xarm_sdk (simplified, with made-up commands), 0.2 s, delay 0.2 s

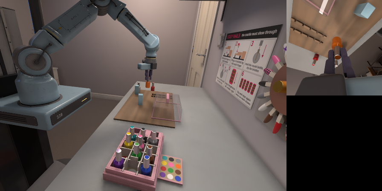R 506 327 143, 0 -1 -100, -71 -71 1, 14. Base. Camera 604 -494 342, -14 92 -36, 98 18 6
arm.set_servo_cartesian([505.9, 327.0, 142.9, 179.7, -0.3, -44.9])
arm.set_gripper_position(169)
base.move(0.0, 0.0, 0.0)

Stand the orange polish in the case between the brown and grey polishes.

arm.set_servo_cartesian([523.5, 229.8, 158.3, 179.5, -0.3, -44.9])
arm.set_gripper_position(6)
base.move(0.0, -0.1, 0.0)
